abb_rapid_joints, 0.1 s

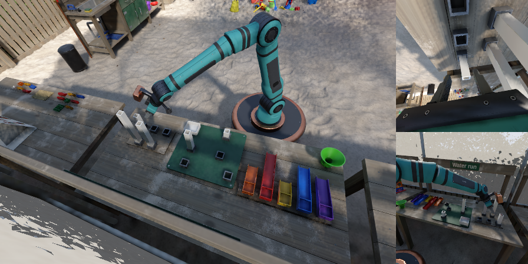R joints 44 14 95 -31 43 53, 609 -638 156, 11 -60 -79, 98 18 0, 50. Camera 1101 -25 893, -50 -31 -81, -40 91 -11
MoveAbsJ [43.9,14.2,94.8,-31.1,43.0,53.3], vmax, fine, tool0;
g_MoveTo 50.5;

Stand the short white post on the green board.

MoveAbsJ [45.0,20.5,88.3,-34.9,46.4,60.9], vmax, fine, tool0;
